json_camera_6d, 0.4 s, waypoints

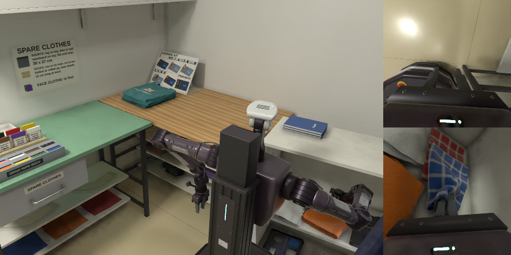R 785 436 1885, -39 30 87, 33 -83 44, 5. L 51 486 1899, -2 90 43, 62 -33 71, 41. Base. Camera 1661, 2 -90 -43
{"right": {"position": [0.785, 0.436, 1.885], "rotation": [-0.856, -0.464, -0.229, 0.335, -0.834, 0.438], "gripper": 0.005}, "left": {"position": [0.051, 0.486, 1.899], "rotation": [-0.781, -0.286, 0.556, 0.624, -0.325, 0.710], "gripper": 0.041}, "base": [0.000, 0.000, 0.000]}

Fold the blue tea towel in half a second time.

{"right": {"position": [0.767, 0.438, 1.881], "rotation": [-0.884, -0.377, -0.277, 0.244, -0.876, 0.416], "gripper": 0.004}, "left": {"position": [0.050, 0.485, 1.899], "rotation": [-0.780, -0.286, 0.556, 0.625, -0.332, 0.706], "gripper": 0.041}, "base": [0.001, 0.000, 0.000]}
